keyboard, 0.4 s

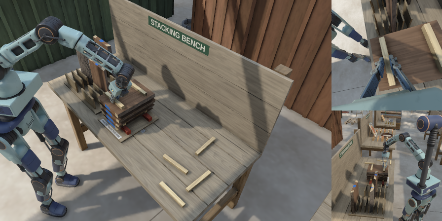R -268 932 1069, -33 87 37, 73 -1 68, 19. Base. Camera 1144, 1 69 72, 100 -1 0

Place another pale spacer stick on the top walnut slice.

> z25
